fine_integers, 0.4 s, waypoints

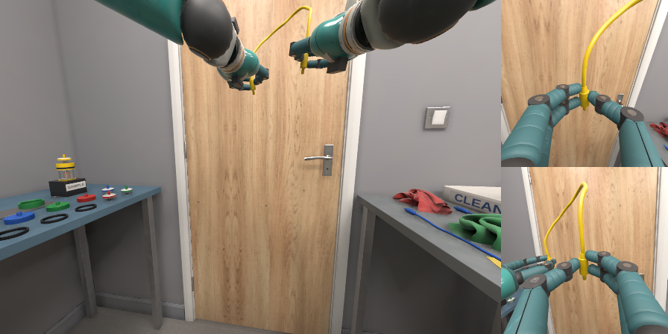R 619 -2 425, 90 39 22, 40 -92 -3, 7, tips 0 -14 144, 12 8 146, -12 11 145. L 677 137 404, 100 -4 2, -4 -100 4, 7, tips 0 12 144, 12 -11 146, -12 -12 147. Base. Camera 199 22 240, 96 24 -14, 24 -97 0
61935,-200,42457,-17493,-3365,-21639,704,0,-1424,14421,1151,846,14647,-1152,1133,14509,67712,13675,40383,21621,69,22028,674,0,1223,14450,1151,-1139,14626,-1151,-1185,14654,0,0,0

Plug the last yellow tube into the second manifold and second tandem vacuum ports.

61825,-205,42515,-17493,-3365,-21644,0,0,411,13596,1151,-802,13882,-1152,-24,14028,67599,13672,40449,21610,73,22037,0,0,-1458,12883,1152,958,13571,-1151,1069,13531,-11349,1525,570
